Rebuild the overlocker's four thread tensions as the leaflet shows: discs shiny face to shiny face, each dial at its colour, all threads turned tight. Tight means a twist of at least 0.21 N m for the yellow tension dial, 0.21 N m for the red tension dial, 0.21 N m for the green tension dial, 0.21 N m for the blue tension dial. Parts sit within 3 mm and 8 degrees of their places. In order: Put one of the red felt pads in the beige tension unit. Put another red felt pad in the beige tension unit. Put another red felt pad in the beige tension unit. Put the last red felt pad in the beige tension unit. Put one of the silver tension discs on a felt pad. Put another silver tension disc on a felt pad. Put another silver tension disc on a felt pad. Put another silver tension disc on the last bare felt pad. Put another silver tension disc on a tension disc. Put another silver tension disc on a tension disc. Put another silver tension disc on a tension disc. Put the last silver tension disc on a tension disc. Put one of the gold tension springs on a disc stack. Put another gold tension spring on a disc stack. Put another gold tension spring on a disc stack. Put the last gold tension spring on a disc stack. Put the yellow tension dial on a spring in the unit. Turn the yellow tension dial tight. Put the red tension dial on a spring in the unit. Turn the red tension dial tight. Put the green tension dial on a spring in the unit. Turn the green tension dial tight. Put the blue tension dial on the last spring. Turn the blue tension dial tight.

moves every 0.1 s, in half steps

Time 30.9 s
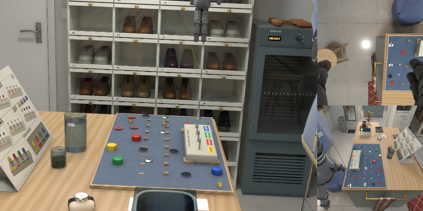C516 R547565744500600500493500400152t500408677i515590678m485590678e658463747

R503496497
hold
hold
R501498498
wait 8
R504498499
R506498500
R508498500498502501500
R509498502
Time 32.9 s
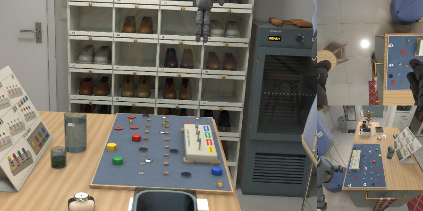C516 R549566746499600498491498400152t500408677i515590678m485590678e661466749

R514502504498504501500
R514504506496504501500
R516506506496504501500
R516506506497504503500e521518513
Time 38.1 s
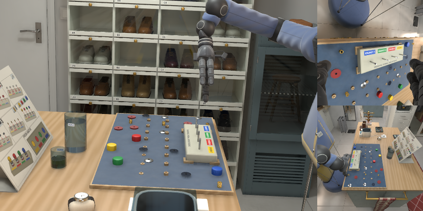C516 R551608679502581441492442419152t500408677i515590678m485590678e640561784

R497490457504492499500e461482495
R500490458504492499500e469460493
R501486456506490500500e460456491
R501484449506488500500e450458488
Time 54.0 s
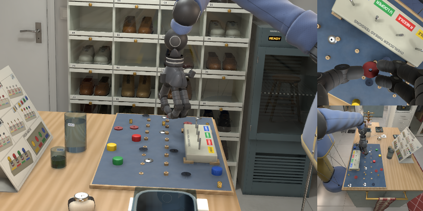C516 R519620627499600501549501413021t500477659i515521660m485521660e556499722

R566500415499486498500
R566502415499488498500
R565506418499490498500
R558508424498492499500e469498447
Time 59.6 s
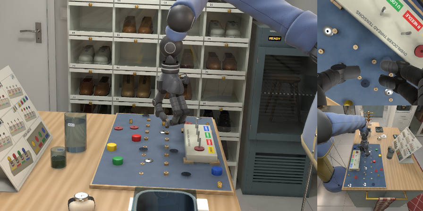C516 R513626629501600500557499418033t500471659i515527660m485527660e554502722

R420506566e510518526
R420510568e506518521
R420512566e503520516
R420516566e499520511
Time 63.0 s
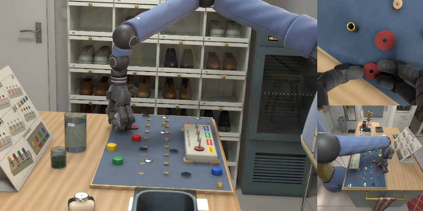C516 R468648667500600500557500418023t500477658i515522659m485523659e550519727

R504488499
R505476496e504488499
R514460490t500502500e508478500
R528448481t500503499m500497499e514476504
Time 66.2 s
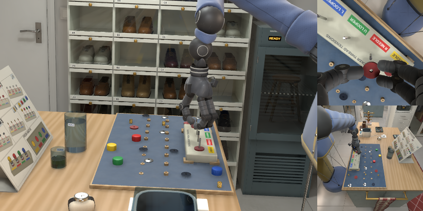C516 R538625620500600500557500418023t500477658i515522660m485522660e553499719

R513504509
R516510510
R514512506
R509510503
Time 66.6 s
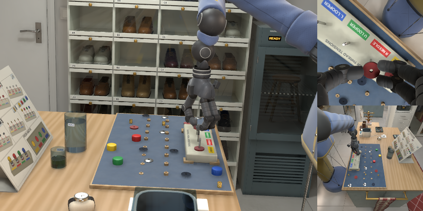C516 R540628622500600500557500418023t500477658i515522660m485522660e554501721

R504508501
R502506499
R502506499
R503504497
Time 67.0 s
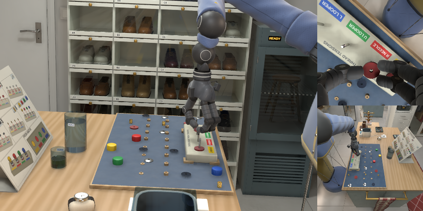C516 R541630623500600500557500418023t500477658i515522660m485522660e553502721

R503504497
R501502498
R501502498e502498501
Re502500501
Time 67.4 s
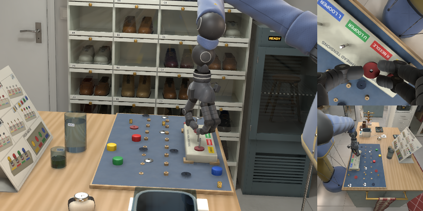C516 R541631622500600500557500418023t500477658i515522660m485522660e553503720

hold
R502498499
hold
hold
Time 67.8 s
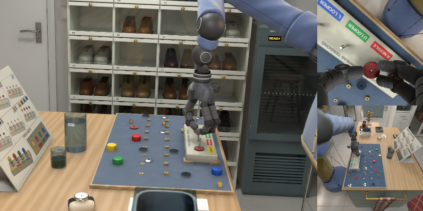C516 R541631623500600500557500418023t500477658i515522660m485522660e553503721

hold
R501502498
R501510498
R501516498
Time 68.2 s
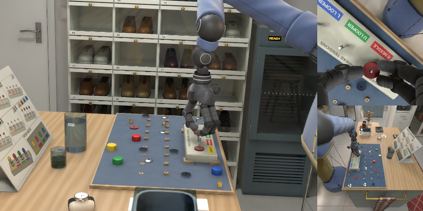C516 R541633623500600500557500418023t500477658i515522660m485522660e552504721

R501520498
R503524497
R503524497
R501518498
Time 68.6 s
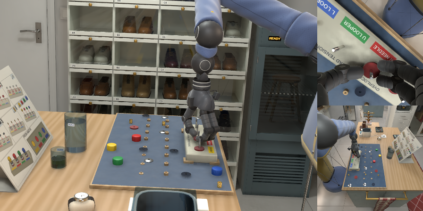C516 R541638622500600500557500418023t500477658i515522660m485523660e550507720

R501512498i500498499m500497499
R501506498t500501500i500499500m500499500
Rt500499500i500501500m500501500
Rt500497500i500502500m500502500
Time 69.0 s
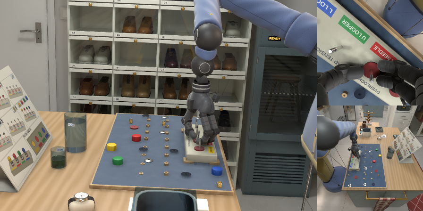C516 R541640622500600500557500418023t500477658i515522660m485523660e549509720

R502498499t500496500i500504500m500504500
Rt500495500i500504500
Rt500497500
R501496498i500502500
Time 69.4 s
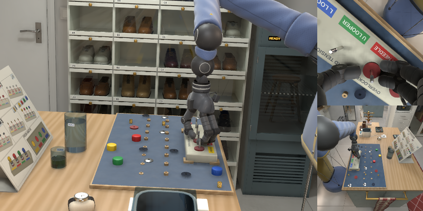C516 R541640623500600500557500418032t500472658i515526660m485526660e549509720

R501484498e509486502
R501468498e516474506
R498446501e526470515
R486434510e535470525
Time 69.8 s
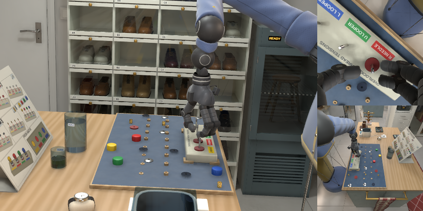C516 R540631623500600500557500418032t500472658i515527660m485527660e552504721

R462448532500498500500e541482538
R438470552
R427490562500496500500
R423500563
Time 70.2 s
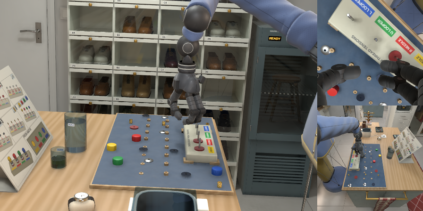C516 R526626635500600499559499420033t500472658i515527660m485527660e560503730

R425506562502496501500e517516530
R426510560502496501500e513514523
R426512560502496501500e509518522
R427516562501496502500e506522519
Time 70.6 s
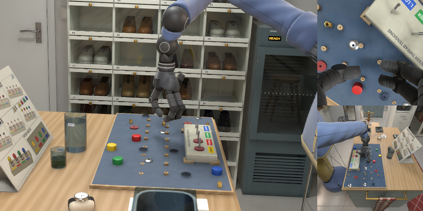C516 R510629649501600500562499421033t500472658i515527660m485527660e563506735

R424518560501496502500
R427522562
R426524560501498504500
R429526557501496504500e492520502
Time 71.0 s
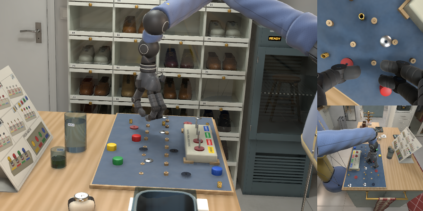C516 R493634663500600499563499423033t500472658i515527660m485527660e563511738

R438528550
R448526541
R466524527
R483518512
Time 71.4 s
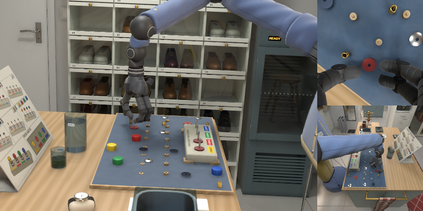C516 R483640672500600500564500423033t500472658i515527660m485527660e561514738

R496510501
R501500498
hold
hold
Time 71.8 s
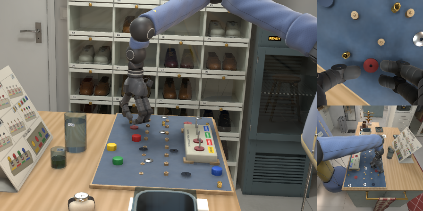C516 R483641672499600500564500423033t500472658i515527660m485527660e561515738

R501508498
R502518499
R502522499
R502520499
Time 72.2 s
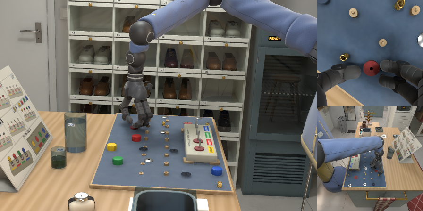C516 R483645672499600500564500423033t500472658i515527660m485527660e560517738

R501516498
R501510498
hold
hold
Rt500505500i500495500m500495500
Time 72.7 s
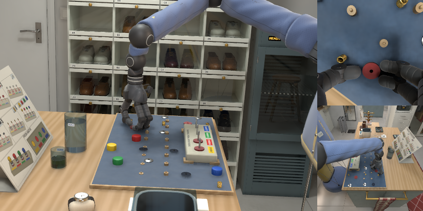C516 R483648672499600500564500423032t500472658i515527660m485527660e559519738

hold
hold
Rt500501500i500500499m500500499
Rt500502499i500499499m500499499
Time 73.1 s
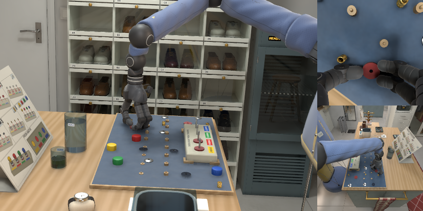C516 R483648672499600500564500423024t500476658i515523659m485523660e559519738

hold
hold
Rt500502499m500498500
Ri500499500
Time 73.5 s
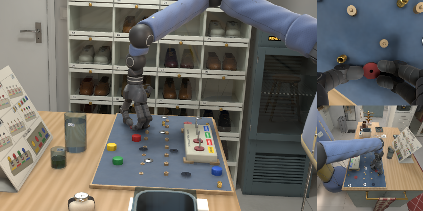C516 R483648672499600500564500423023t500477658i515522659m485523659e559519738

Rm500497499
Rt500503499i500498500
Rm500496499
Rt500504499i500497500
R501494498i500497499
R501484498m500495498e501492498
R509472495e506484498
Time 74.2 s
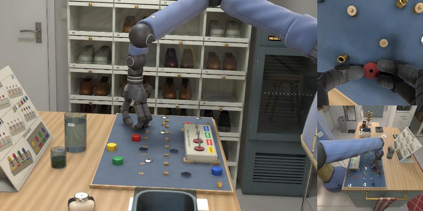C516 R483647672499600500564500423023t500477658i515522660m485523660e559518737

R517460488
R535456477
R556452464
R572456455
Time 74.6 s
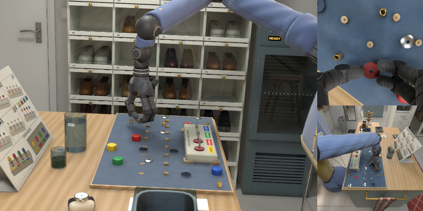C516 R490638667499600500564501423023t500477658i515522660m485523660e563513739

R579458451e518476505
R583464450501500498500
R584468447
R584474447
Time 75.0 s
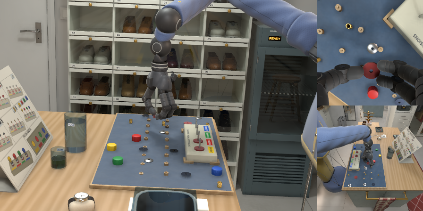C516 R507630657499600501564501423023t500477658i515522660m485523660e566508740

R586476447e508484498
R584478447e504480493
R586480445e499484490
R582484448e497488490
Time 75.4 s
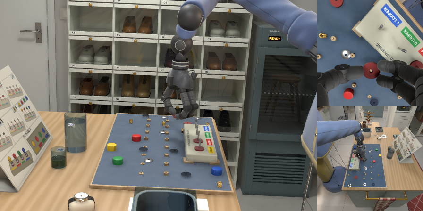C516 R525626646499600501564501423023t500477658i515522660m485523660e567503738

R573490453e495490489
R556494464
R539500476
R521502485
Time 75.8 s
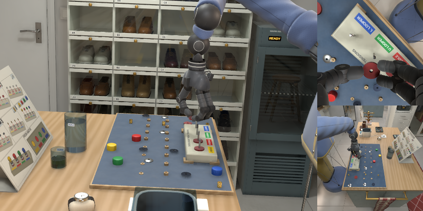C516 R537625638499600501564501423023t500477658i515522660m485523660e566501735

hold
R503498497
hold
hold
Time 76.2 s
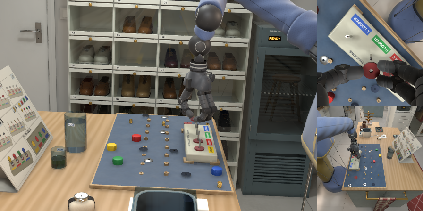C516 R538625638500600500564500423023t500477658i515522660m485523660e565501734

R507502502
R513506509
R516510510
R513510509
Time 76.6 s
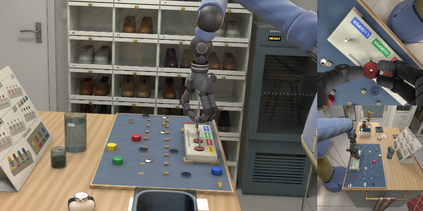C516 R540627639500600500564500423023t500477658i515522660m485523660e566503736

R507510504
R504510501
R504508499
R503506497
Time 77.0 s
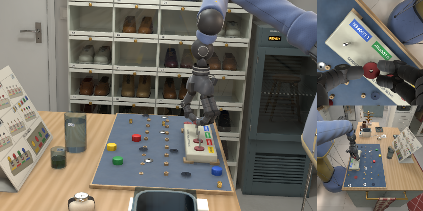C516 R541629640500600500564500423023t500477658i515522660m485523660e566504737

R501504498
R501504498
R501502498
R501502498
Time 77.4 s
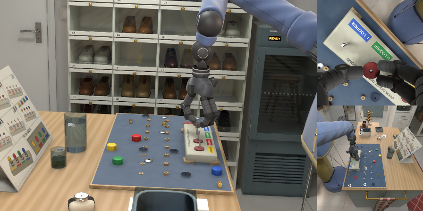C516 R541631640500600500564500423023t500477658i515522660m485523660e565505737

hold
hold
hold
R502504499
R502510499e501504502
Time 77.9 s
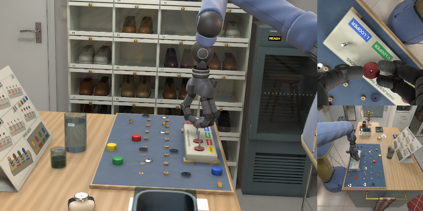C516 R541632640500600500564500423023t500477658i515522660m485523660e565506737

R501516498e496510501
R503518495
R503522497
R502522499
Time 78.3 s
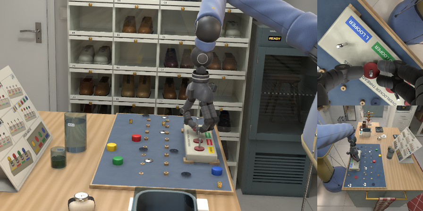C516 R541636640500600500564500423023t500477658i515522660m485523660e563508736

R502518499
R503512497t500503499m500496498
R503506497t500501500i500499500m500499500
R501502498t500499500i500501500m500501500
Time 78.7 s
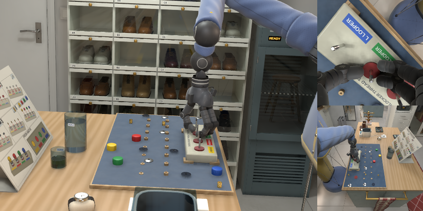C516 R541640640500600500564500423023t500477659i515522659m485523660e561511736

Rt500498500i500503500m500503500
Rt500496500i500504500m500504500
Rt500495500i500504500
hold
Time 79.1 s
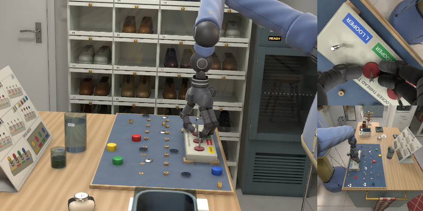C516 R541640640500600500564500423029t500474659i515525660m485526660e561511736

R501496498
R501484498i500501500
R502468499
R503446503e531468514
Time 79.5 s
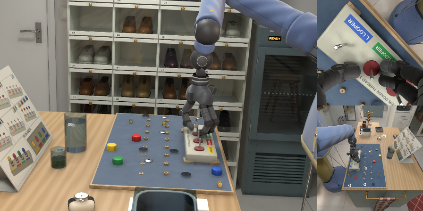C516 R541637640500600500564500423033t500471659i515526660m485527660e563509737

R502432514
R497442545
R492466578
R489488595e579524576
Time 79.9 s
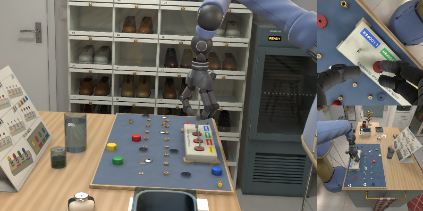C516 R540626650500600500564500423033t500471659i515527660m485527660e576505746

R490504599e576530571
R491514595e570538565
R492520592e564546560
R492528590e560550555
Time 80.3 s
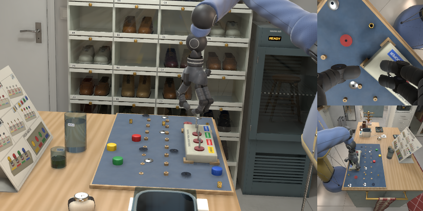C516 R538628671500600499564499423033t500471659i515527660m485527660e591513760

R491536588e557550550
R493544575e545546539
R496544556e531540528
R499536532e515530516
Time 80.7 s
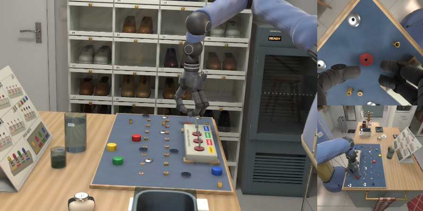C516 R536638688500600500564499423033t500471659i515527660m485527660e601522768

R499524511e505518509
R501512502
hold
hold
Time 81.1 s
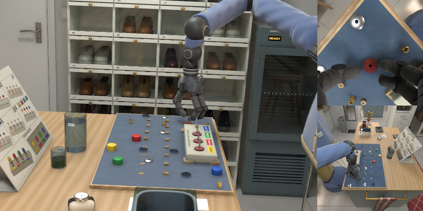C516 R536641690500600500564500423033t500471659i515527660m485527660e601524769

hold
R501506498
R499516498
R500522500
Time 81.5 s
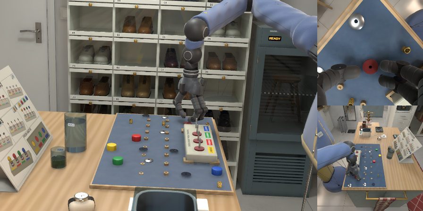C516 R536643690500600500564500423033t500471659i515527660m485527660e600525769

R502522499
R501516498
R501510498
hold
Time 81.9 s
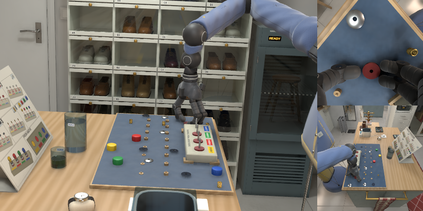C516 R536648690500600501564500423033t500471659i515527660m485527660e599527769

hold
Rt500505500i500496500m500496500
hold
Rt500505500i500496500
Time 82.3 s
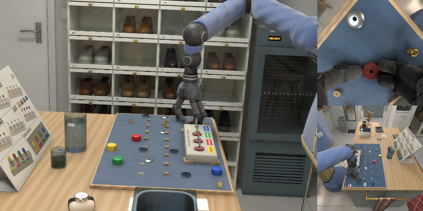C516 R536648690500600500564500423026t500475658i515524660m485524659e599527769

Rt500500499i500500501m500500501
Rt500502499i500499500m500499500
Rt500503498i500497499m500497499
Rt500504499
Rt500503499i500497499m500497499
Rt500503499i500497499m500497499
hold
hold
Rt500503499m500496499
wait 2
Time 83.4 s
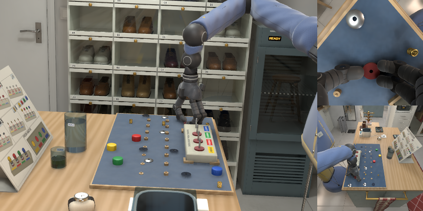C516 R536648690500600501564501423022t500478657i515522659m485522659e599527769

R501488498
R503476495
R504458484e506482498
R506446471e500470492
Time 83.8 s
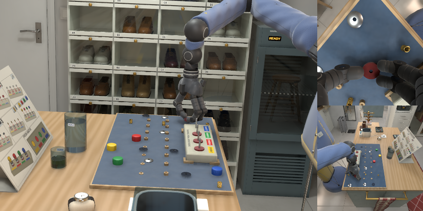C516 R536642688499600500564501423022t500477658i515522659m485522660e600525769

R507438446e482460480
R508436422e463454467
R508440408500502500500e451450456
R508452403e445456450
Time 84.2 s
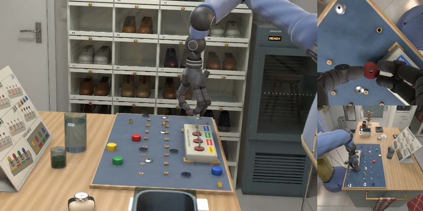C516 R537629672499600501563501423022t500477658i515522659m485522660e592514761

R510464407e445462450
R508474416e450470452
R506486438
R505498463
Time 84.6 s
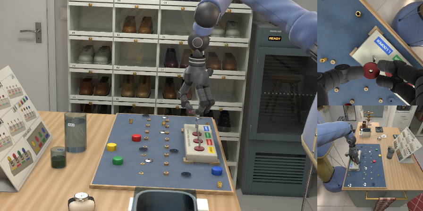C516 R538625656499600501563501423022t500477658i515522659m485522660e580505750

R504502484
hold
R501496498
hold
